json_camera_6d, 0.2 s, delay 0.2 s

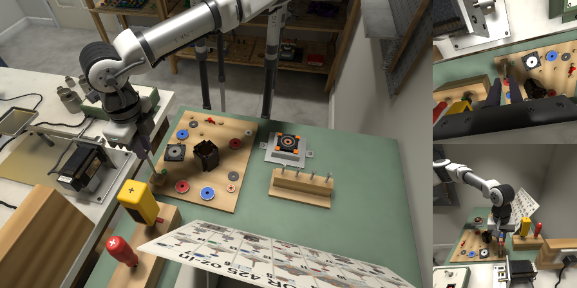R -166 14 596, 7 62 78, 28 -76 58, 17. Base. Camera 612, -7 -62 -78
{"arm": {"position": [-0.166, 0.014, 0.596], "rotation": [-0.958, -0.173, 0.228, 0.277, -0.764, 0.583], "gripper": 0.017}, "base": [0.000, 0.000, 0.000]}

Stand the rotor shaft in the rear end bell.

{"arm": {"position": [-0.162, 0.051, 0.643], "rotation": [-0.958, -0.174, 0.228, 0.277, -0.764, 0.583], "gripper": 0.017}, "base": [0.000, 0.000, 0.000]}
